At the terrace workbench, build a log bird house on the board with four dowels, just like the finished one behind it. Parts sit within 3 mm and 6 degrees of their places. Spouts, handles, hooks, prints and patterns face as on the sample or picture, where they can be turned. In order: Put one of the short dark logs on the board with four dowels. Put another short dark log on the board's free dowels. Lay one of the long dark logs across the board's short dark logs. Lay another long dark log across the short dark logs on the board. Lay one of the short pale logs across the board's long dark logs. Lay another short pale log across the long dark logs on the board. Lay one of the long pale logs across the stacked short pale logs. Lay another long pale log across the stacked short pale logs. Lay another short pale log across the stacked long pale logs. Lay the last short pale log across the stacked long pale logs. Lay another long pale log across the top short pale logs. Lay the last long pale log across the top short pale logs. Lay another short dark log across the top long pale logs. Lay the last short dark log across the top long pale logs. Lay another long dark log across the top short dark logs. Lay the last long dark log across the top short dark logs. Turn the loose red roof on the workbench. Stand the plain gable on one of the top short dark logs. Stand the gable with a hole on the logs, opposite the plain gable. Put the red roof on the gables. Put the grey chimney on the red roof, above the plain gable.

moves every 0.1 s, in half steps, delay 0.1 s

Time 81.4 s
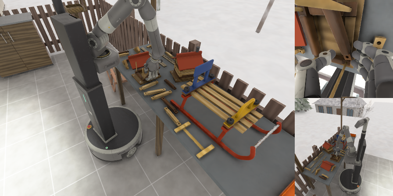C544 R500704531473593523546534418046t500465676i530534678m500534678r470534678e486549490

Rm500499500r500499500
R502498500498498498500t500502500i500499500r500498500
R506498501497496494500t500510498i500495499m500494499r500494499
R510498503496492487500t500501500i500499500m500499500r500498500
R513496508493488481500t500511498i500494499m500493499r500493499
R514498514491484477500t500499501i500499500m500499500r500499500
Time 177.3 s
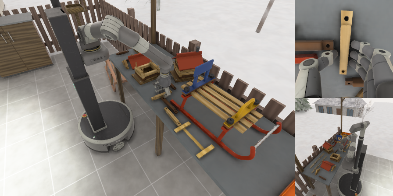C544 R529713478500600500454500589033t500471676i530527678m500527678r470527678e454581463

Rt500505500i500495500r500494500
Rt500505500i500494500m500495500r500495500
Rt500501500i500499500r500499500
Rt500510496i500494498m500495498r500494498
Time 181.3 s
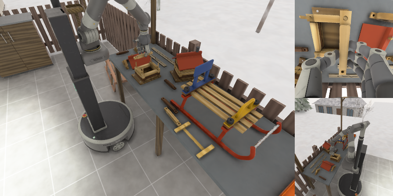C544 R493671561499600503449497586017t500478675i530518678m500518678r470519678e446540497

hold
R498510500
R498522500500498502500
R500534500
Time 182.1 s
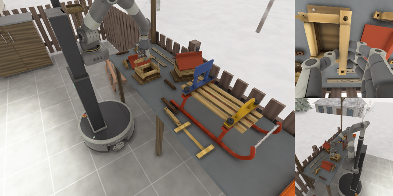C544 R493681560498600503448496586017t500478675i530518678m500518678r470518678e452545497

R497554504e535528511
R497544504e529524508
R497528504e519516507
Re508506503
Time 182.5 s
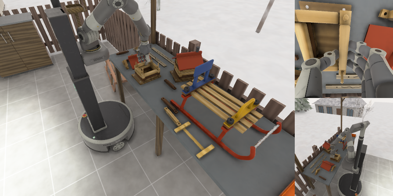C544 R493692561498600503448496586017t500477675i530518678m500518678r470518678e459551499

R497502504
R497502504500500500500
hold
Rt500519492i500490496m500489495r500490496
Rt500507498i500496499m500496499r500497499
Rt500499500i500501500m500501500r500501500
Rt500498500i500502500m500502500r500502500
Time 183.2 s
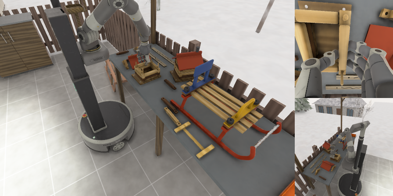C544 R492692561498600503449497586019t500476675i530518678m500518678r470518678e460552499

Rt500498500i500504500m500504500r500504500
Rt500497500i500504500m500504500r500504500
hold
R500500500
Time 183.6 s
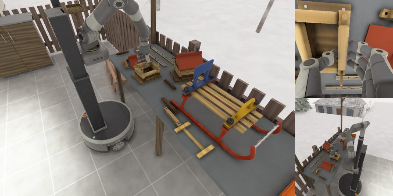C544 R492692561498600503448496586026t500472676i530522678m500522678r470522678e460552499

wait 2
Rt500501500i500502500m500503500r500502500
Ri500503500r500503500
hold
R500498500t500496500i500505500m500505500r500505500
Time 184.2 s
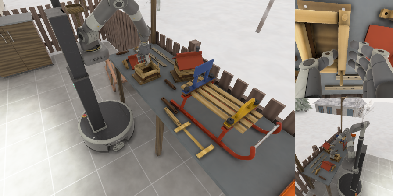C544 R492693561498600503448496586030t500472676i530524678m500525678r470525678e460552499

R500490500t500494500i500507500m500506500r500507500
R498478500m500506500
R499460494500502500500
R498442486500504500500r500501500
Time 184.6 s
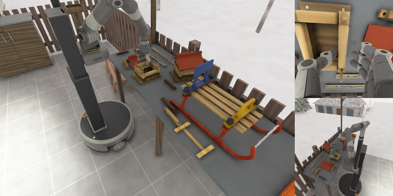C544 R492689561498600503449496586040t500467676i530531678m500531678r470531678e459550499

R493432467500510500500e435462471
R486434443502516502500e421462461
R483448423504522503500e415466458
R485464409504526503500e417474458
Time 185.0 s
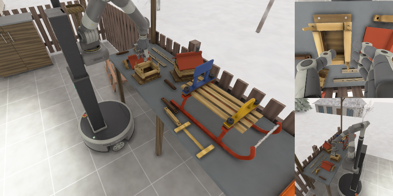C544 R490675552499600504457496590042t500466676i530532678m500532678r470532678e445542493

R486482401504528503500e427484457
R488496397504528503500e435492461
R490502396504528503500e443498464
R494500396502530502500
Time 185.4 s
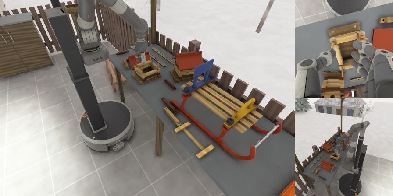C544 R487671530499600508476492597042t500466676i530532678m500532678r470532678e428537484

R500500397502532502500e459490492
R504504398502532500500e472482514
R510510398502530500500e489484519
R514514399504532501500e504494513
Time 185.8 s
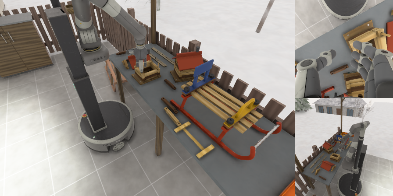C544 R487672507500599511500489599042t500466676i530532678m500532678r470532678e418536481

R520516400504532499500e513500506
R524518402502532498500e522506501
R528520405500532500500e529514494
R533520406502530498500e525524479
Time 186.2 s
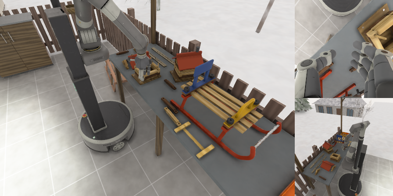C544 R492676485503599514524486596042t500466676i530532678m500532678r470532678e421536482

R537520406502530498500e519534464
R541520409502532498500
R547518412502532498500
R550518414502532498500
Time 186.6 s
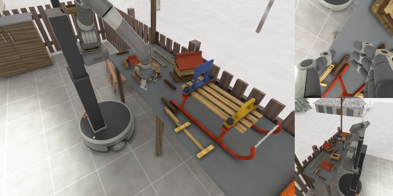C544 R501680465507599515547483587042t500466676i530532678m500532678r470532678e426543475

R554520417501530496500
R558520421501530496500
R563518424501530496500
R565518424501530496500
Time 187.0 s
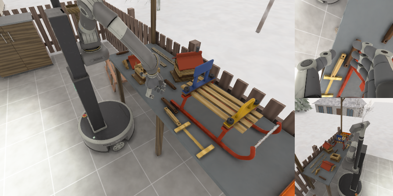C544 R513685446512598515565481573042t500466676i530532678m500532678r470532678e432554467

R569518427501528496500
R570516431501528496500
R567516439501526496500
R562514448501522496500
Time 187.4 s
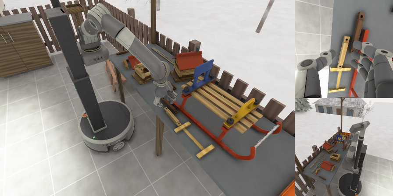C544 R528689430517598514579478557042t500466676i530532678m500532678r470532678e441567462

R552510459501518496500
R543508470499514496500
R529506480498510498500
R516502488500506498500
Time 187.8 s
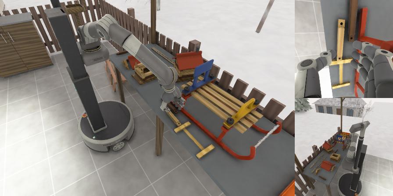C544 R539691422520597512585476546042t500466676i530532678m500532678r470532678e449579461

R507500495
hold
hold
hold
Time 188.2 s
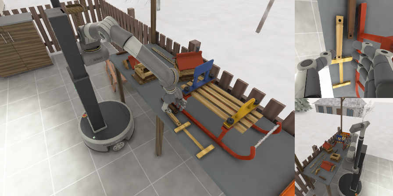C544 R540691421521597512586476545042t500466676i530532678m500532678r470532678e451581460

R500510500t500501500
R500526500t500507498i500496499m500496499r500497499
R502548500t500503500i500497500m500497500r500497500
R502566500t500506499i500497500m500497500r500497500
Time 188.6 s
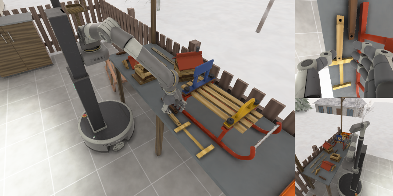C544 R540695421521597512586476545038t500469675i530530678m500530678r470530677e451583460

R500572500t500515495i500492498m500492498r500492498
R500566500t500502500i500499500m500499500r500499500e503542490
R500546500t500509498i500495499m500495499r500495499e499530492
R500528500498502500500t500492503i500502501m500502501r500502501
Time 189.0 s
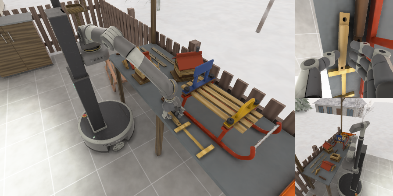C544 R541710421521597512586476545025t500477673i530526677m500526677r470526677e453593458

Ri500502501m500502501r500502501
hold
R498500500
Rt500497501
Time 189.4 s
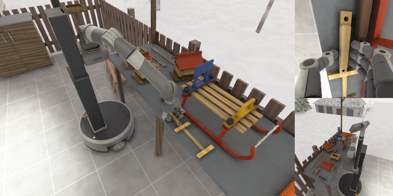C544 R541712421521597511586476545032t500472675i530527678m500527678r470527678e454595458

Rt500502501i500496500m500496500r500496500
Rt500506500i500493500m500493500r500493500
Rt500506498i500497499m500497499r500497499
Rt500516495i500492498m500492498r500492498
Rt500524490i500488496m500487496r500488496
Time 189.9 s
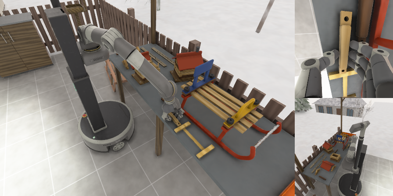C544 R540712421521597511586476545024t500476675i530523678m500523678r470523678e454595458

Rt500524490i500486496m500486496r500486496
hold
Ri500487496m500487496r500487496
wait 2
R500488500
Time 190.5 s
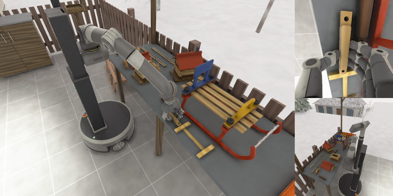C544 R541712421521597511586476545018t500480674i530521677m500521677r470521677e453595458

R498474502
R493456505500502500500
R484442510500504500500
R464446523500512500500
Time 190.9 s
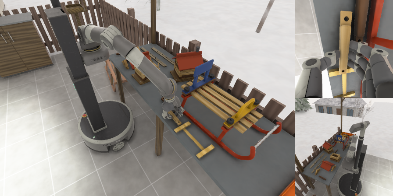C544 R540707421521597511587476544018t500480674i530521677m500521677r470521677e452590458

R444460537500520500500
R430470551502526500500
R423472560502528500500
R420474567500532502500
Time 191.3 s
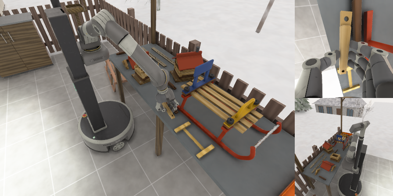C544 R529698428523597507592476532018t500480674i530521677m500521677r470521677e444571461

R421474574502534502500
R428472581502534502500
R432472581502534502500
R441472587502534502500
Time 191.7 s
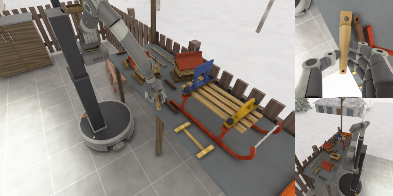C544 R512692444524597501597476507018t500480674i530521677m500521677r470521677e437551473

R447472589502536502500
R455472593502536502500
R460470595502536502500
R468470598500538502500e492456598
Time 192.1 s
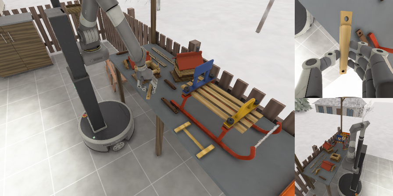C544 R500685463524597495595476480018t500480674i530521677m500521677r470521677e434536492

R478470602500538502500e489464593
R486472601502536502500e488470587
R492474598502534502500e487476579
R499474595502532502500e487482567
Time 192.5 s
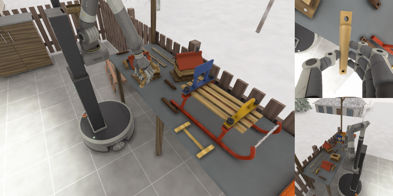C544 R495679485521597489586476454018t500480674i530521677m500521677r470521677e432528513

R505474594502532502500e484486554
R511476596502534502500e489492547
R518478602500534500500e496496546
R523482598500532500500e504500543
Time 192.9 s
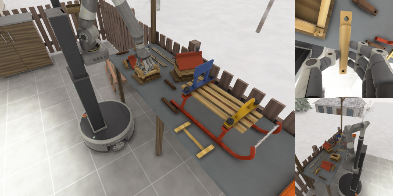C544 R495673506516597484572477434018t500480674i530521677m500521677r470521677e428524526

R524486590502528500500
R522492576502524500500
R520498561502518500500
R516500545502512500500
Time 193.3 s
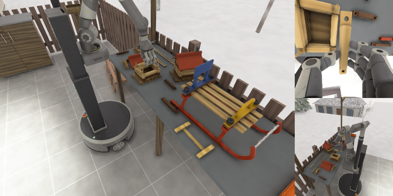C544 R500670526513597481556477420018t500480674i530521677m500521677r470521677e430525534

R510500528500508500500
R504500513500504500500
hold
hold
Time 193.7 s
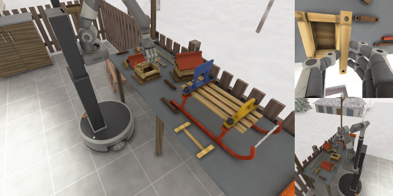C544 R502670533511597480550477417018t500480674i530521677m500521677r470521677e433526537

R500500498502500500500
R500506500
R502512498504500503500
R502524498506500503500
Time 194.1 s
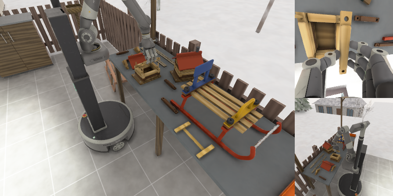C544 R502670533511598481550478416018t500480674i530521677m500521677r470521677e433526537

R502534498506500503500
R500536498
R500534500
R498538500
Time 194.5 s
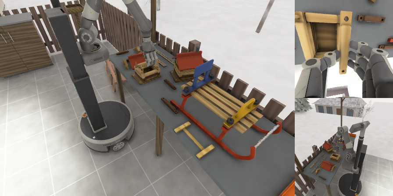C544 R503677532509598484551482416018t500480674i530521677m500521677r470521677e439529536

R498546500
R500548498
R502544498
R502532498
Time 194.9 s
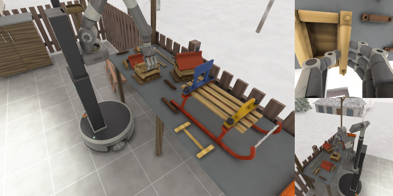C544 R503687532509598484551482416018t500479674i530520677m500520677r470520677e447533538

R500520498
R500508498
hold
hold
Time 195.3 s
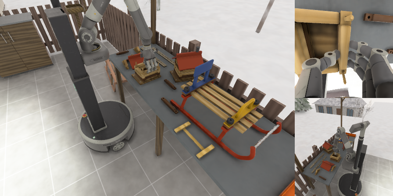C544 R503692532509598484551482416018t500479674i530520677m500520677r470520677e451536540

Rt500512496i500494498m500493498r500494498
Rt500499500i500499500m500499500r500499500
Rt500499500i500502500m500502500r500502500
Rt500498500i500503500m500503500r500503500
Rt500498500i500504500m500504500r500504500
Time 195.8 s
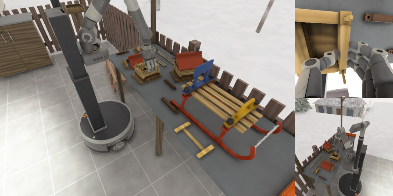C544 R503692532509598484551482416021t500477675i530521677m500521677r470521677e451536540

hold
hold
Rt500499499
hold
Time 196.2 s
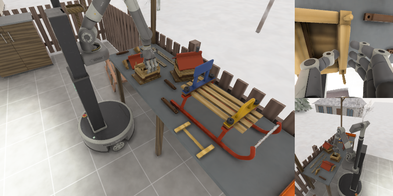C544 R503692532509598484551482416027t500475675i530525677m500525677r470525677e451536540

hold
Rt500499500
Rt500498501i500501500m500501500r500501500
Rm500502500
R500494500t500493502i500507501m500507501r500506501
R498484502t500493501r500506501
R495466507
R490446515m500502500
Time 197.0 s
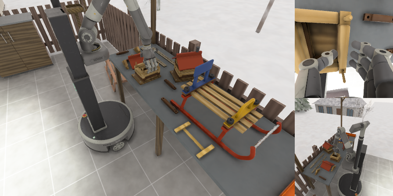C544 R503690532509598484551482416037t500470676i530529678m500530678r470529678e449535540

R481436532502500502500
R466436558r500501500
R455448574502502502500e439470506
R448466586504502503500
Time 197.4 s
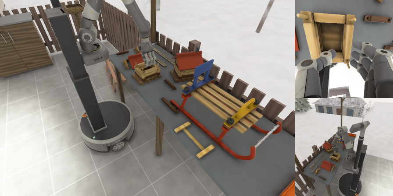C544 R498677540509599485551483416042t500467676i530531678m500531678r470531678e437528540

R445480589
R445490591503500505500
R444496593505500505500
R445502591
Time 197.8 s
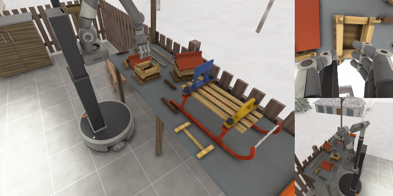C544 R486672559507599487550485415042t500466676i530531678m500531678r470531678e427524543

R445508591506502503500
R444514593
R447518591506500503500
R447518591506500503500
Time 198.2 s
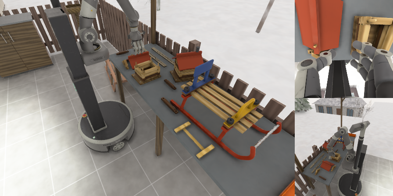C544 R474673579506599490550488414042t500466676i530531678m500531678r470531678e425524549

R445518589506500503500
R445520589506500503500
R445520591e512516542
R447520591504500503500e512520544
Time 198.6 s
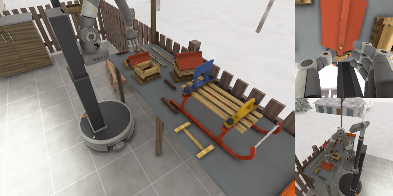C544 R462677600504600493550492414042t500466676i530531678m500531678r470531678e426527559

R447520589506500503500
R445522589506500503500
R445524589506502503500
R447526588506502503500
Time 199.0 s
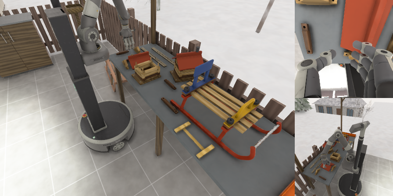C544 R450682620503600495550495413042t500466676i530531678m500531678r470532678e428532570

R447526588506500503500
R447526588
R452524580504500501500e497532552
R458520567504500503500
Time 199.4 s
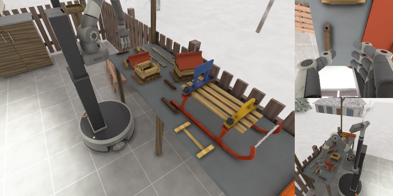C544 R437689642501600498549498413042t500466676i530531678m500531678r470531678e426541586

R469514546504500503500
R482508530504500501500
R490504517
hold
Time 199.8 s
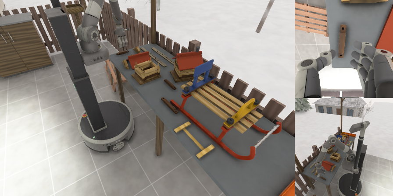C544 R431691651500600499549500413042t500466676i530531678m500531678r470532678e426544591

hold
hold
hold
R500510500500502500500t500503500i500498500m500498500r500498500
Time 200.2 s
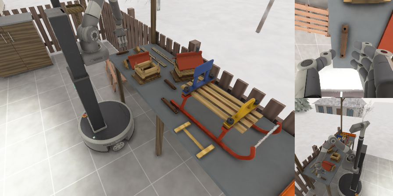C544 R430692652500600500549500413042t500466676i530531678m500531678r470532678e426544591

R500524502500504500500t500511497i500494498m500494498r500494498
R499548504500504500500t500503499i500498499m500498499r500498499
R500566502500504500500t500512497i500493499m500493499r500493499
R500572500t500498501i500500501m500500501r500500501
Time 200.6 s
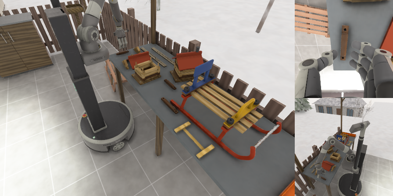C544 R430697652500600500547500412032t500472675i530528677m500528677r470528677e426548595

R500566500t500505499i500498500m500498500r500498500
R500548500t500495502i500502501m500502501r500502501
R500528500
R498512500
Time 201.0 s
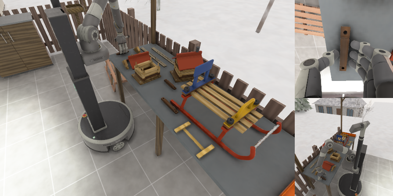C544 R430711652500600500546500411028t500475674i530526677m500526677r470526677e427557603

hold
hold
hold
Rt500508500i500491500m500492500r500492500
Rt500503500i500498500m500498500r500498500
